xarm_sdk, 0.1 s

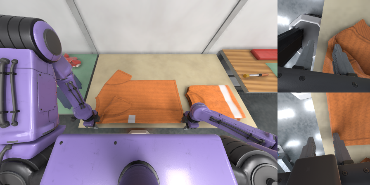R 216 -314 831, -16 0 -99, 99 0 -16, 40. L 223 290 832, -16 0 -99, 99 0 -16, 40. Base. Head 0 62. Camera 114 0 1500, 47 0 -88, 0 -100 0
right.set_servo_cartesian([216.2, -314.4, 831.5, -170.7, 0.0, 90.1])
right.set_gripper_position(359)
left.set_servo_cartesian([223.1, 290.2, 831.6, -170.6, 0.1, 90.0])
left.set_gripper_position(363)
base.move(0.0, 0.0, 0.0)
head.move(0.0, 62.0)

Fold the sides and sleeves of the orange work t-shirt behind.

right.set_servo_cartesian([223.0, -313.5, 853.2, -167.2, 0.0, 90.1])
left.set_servo_cartesian([230.9, 290.1, 853.3, -167.1, 0.1, 90.0])
base.move(-0.1, 0.0, 0.0)
